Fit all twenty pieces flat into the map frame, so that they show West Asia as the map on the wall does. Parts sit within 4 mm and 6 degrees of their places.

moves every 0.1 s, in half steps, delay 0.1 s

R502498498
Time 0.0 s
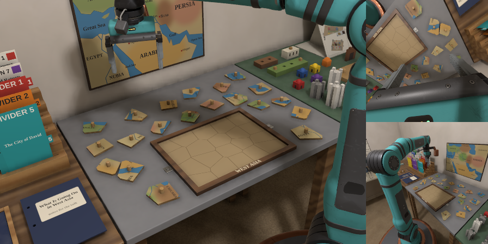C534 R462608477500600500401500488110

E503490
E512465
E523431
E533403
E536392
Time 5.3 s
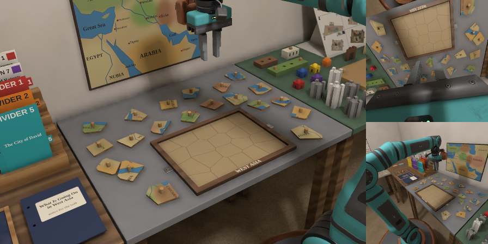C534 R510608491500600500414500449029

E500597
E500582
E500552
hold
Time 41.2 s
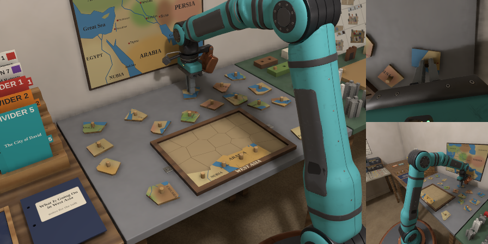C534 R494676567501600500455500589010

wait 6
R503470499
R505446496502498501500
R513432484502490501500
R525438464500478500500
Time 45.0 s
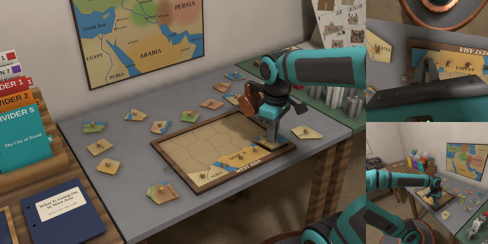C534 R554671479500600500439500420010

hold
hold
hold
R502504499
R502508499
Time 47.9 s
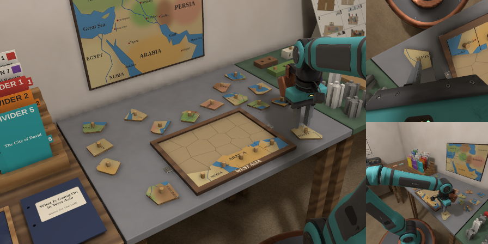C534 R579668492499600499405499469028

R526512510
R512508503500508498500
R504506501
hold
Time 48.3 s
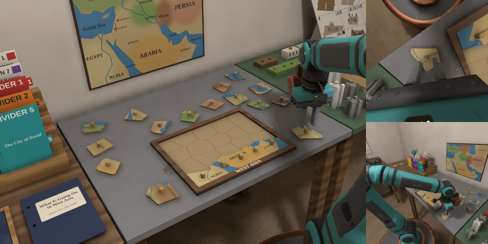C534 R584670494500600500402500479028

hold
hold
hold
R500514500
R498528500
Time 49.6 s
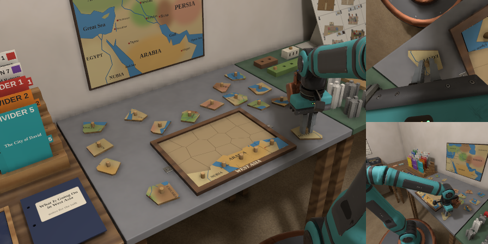C534 R584676494500600500402500479011

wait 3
R500472498
R497446497
R483434492
R463438484502498500500
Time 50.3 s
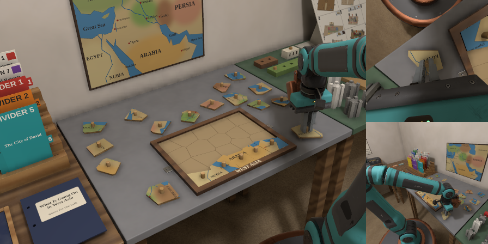C534 R584673494500600500402500479010

R429460470500494500500
R399478458500492500500
R378490450500490502500
R371496447500490502500
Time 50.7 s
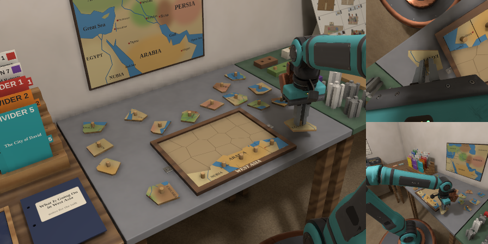C534 R575666491501600500403501477010

R370498445500490502500
R370500445499492502500
R368500444499492502500
R366498444499490504500
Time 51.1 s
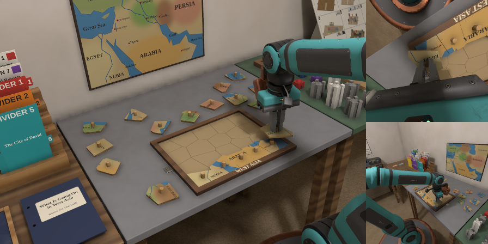C534 R555665483501600500404501472010

R362498444499490504500
R357498442499490502500
R352500440499490502500
R347500436499490502500
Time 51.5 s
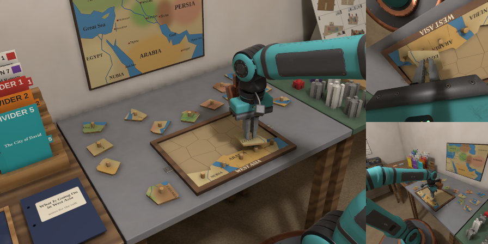C534 R534665475501600501406501467010

R341500434497488501500
R345502435497488501500
R361514443497490501500
R386524452499492502500
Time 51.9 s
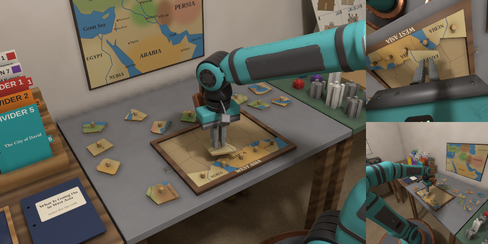C534 R511665465501600501408501461010

R421526466
R451524478
R475518488499498502500
R489514495
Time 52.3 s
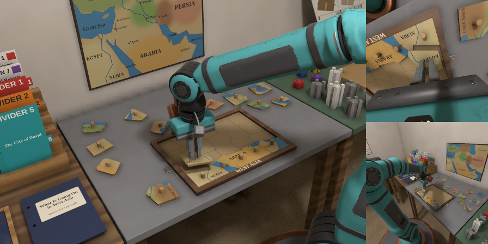C534 R496669459501600500409501458010

R497508497
hold
R501500498
hold
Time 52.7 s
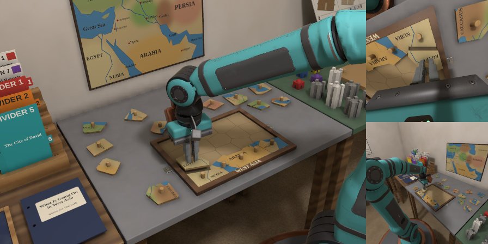C534 R494671459500600500409500458010

hold
R503502499
R503506499
R503512499
R503516499
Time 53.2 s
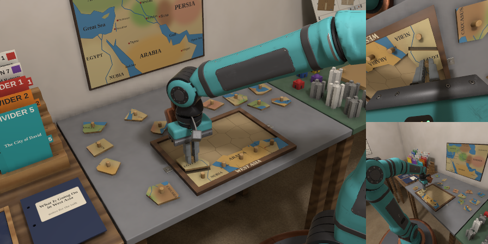C534 R494672459500600500409500458010

R503516493
R505512489
R503506488
hold
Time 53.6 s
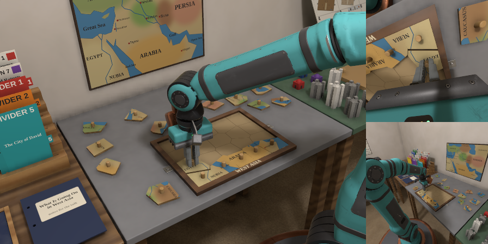C534 R495674458500600500409500458010

hold
R502500496
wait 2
R502500496500500500512
hold
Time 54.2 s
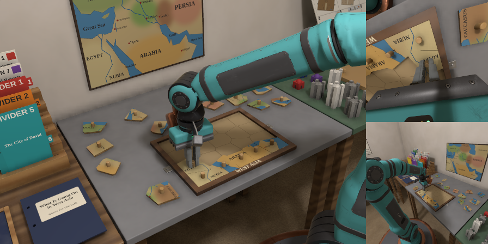C534 R495674458500600500409500458014

hold
hold
R500486500500500500506
R500466500
R494454508500504500500
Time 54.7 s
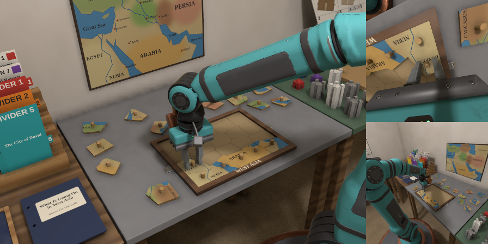C534 R495674457500600500409500458029

R485454522500508500500
R462464553500518500500
R437478592500530500500
R414490627500542500500
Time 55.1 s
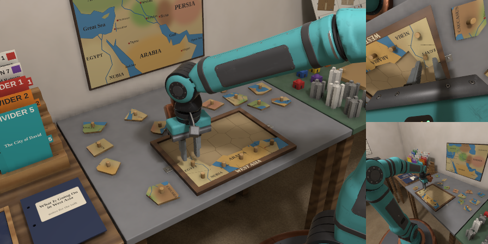C534 R493668460500600500408500461028

R401496644500548500500
R397498650502550501500
R396498652502550500500
R397498653502552500500
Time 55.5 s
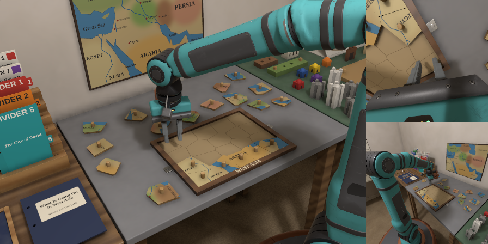C534 R479667481500600499401500483028

R396500654502552500500
R395500655502552500500
R396498654502550500500
R403502644502548502500
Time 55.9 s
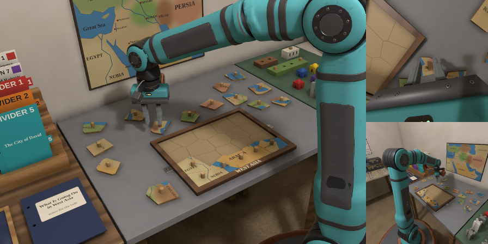C534 R462667505501600499401501511028

R417508625502542502500
R437512594502532501500
R456512562501520502500
R477510536501512502500
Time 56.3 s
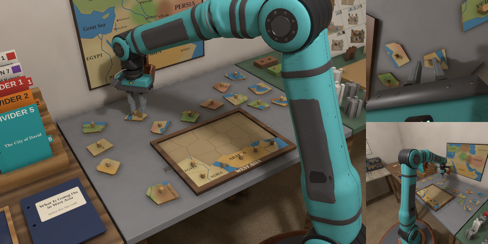C534 R448668525500600500406500534028

R489508517
R496506506
hold
hold
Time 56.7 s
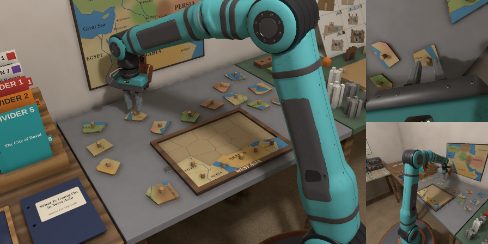C534 R445670530500600500408500539028

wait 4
R504496498
hold
hold
R504512498
R502526499
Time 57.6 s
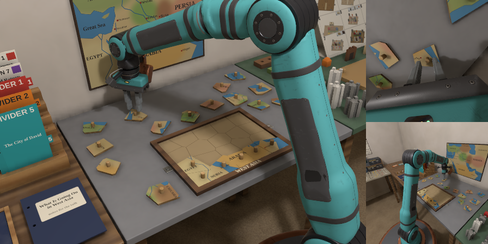C534 R445670530500600500408500539028

R502532499
R502526499
R502514499
hold
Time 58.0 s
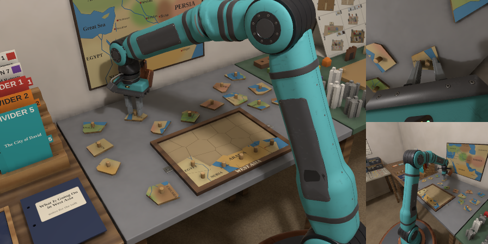C534 R445675530500600500408500539028

hold
R501498497500500500472
hold
hold
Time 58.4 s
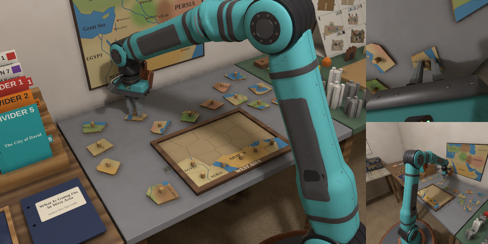C534 R445676530500600500408500539012

hold
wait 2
R502470499
R505446496
R517432484500494500500
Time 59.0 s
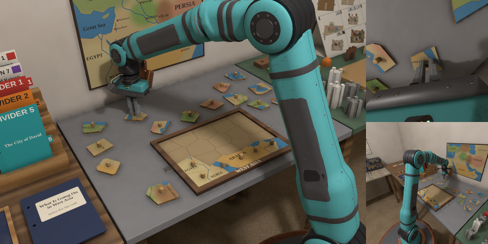C534 R445674530500600500408500539010

R535438466500484500500
R566460434500468500500
R595476403500452500500
R617488379500442500500
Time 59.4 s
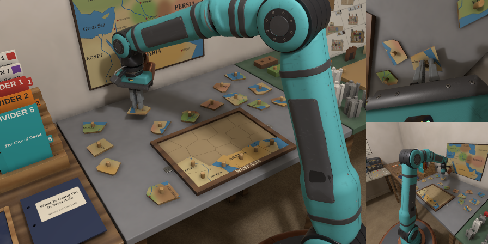C534 R451666524500600500405500530010

R628494370500436500500
R630498368500434500500
R632498367500434498500
R631498365500434500500
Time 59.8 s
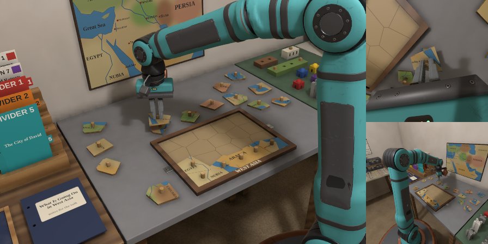C534 R470665505500600500400500496010

R632498364500434500500
R631498364500434500500
R628500369498436499500
R615508383499444497500
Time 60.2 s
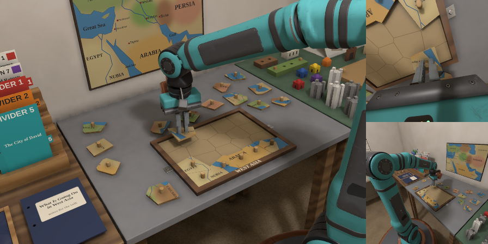C534 R490665484499600501408500462010

R596518404498454499500
R569524431498466499500
R543522456500478500500
R523518475
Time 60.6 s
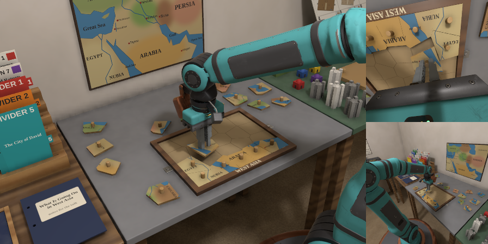C534 R505668469500600500420500440010

R510514487
hold
hold
hold
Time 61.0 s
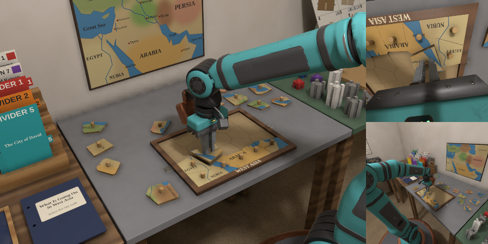C534 R506670467500600500422500437010

hold
R501504498
R500508500
R500514500
R501516498
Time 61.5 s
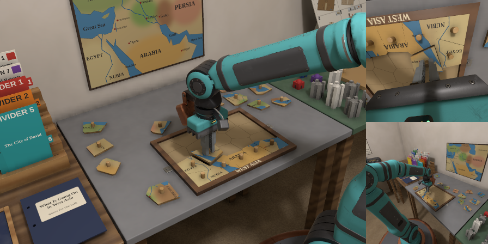C534 R506671467500600500422500437010

R501516496
R501512493
R501508493
hold
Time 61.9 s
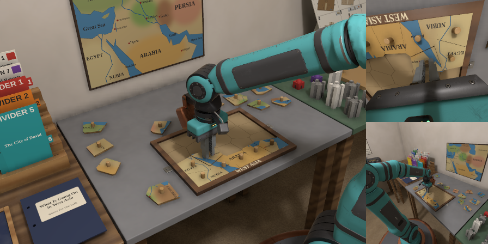C534 R506674467500600500422500437010

hold
R501500498500500500512
hold
hold
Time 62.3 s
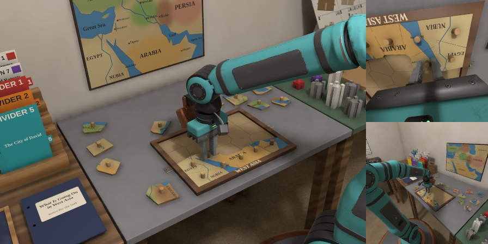C534 R506674467500600500422500438022

hold
R501494498500500500506
R501478498
R497460497
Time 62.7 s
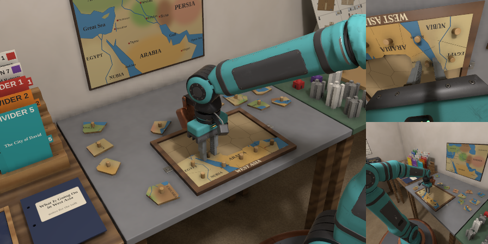C534 R506674467500600500422500438028

R481452498500506500500
R455456495500514500500
R409470492500528500500
R367484490500542500500
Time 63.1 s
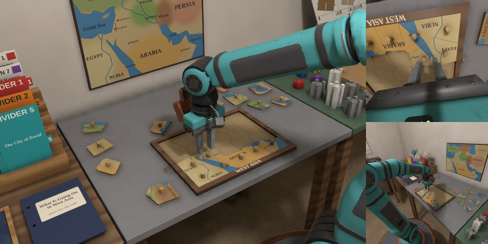C534 R503668466500600500419500441028

R336494487500552500500
R321498485500558500500
R316498485500560500500
R315498484499560502500
